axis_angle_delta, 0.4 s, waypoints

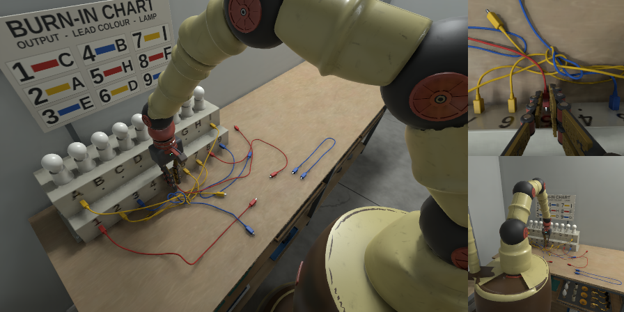R 673 -112 42, -2 1 -100, 29 96 0, 12. Base. Camera 279 290 688, 28 -66 -70, -91 -41 2

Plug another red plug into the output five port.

position: 0.1 0.0 0.0; rotation: -0.72 0.69 0.12 0.4; gripper: 0.0
base: 0.1 -0.1 0.0
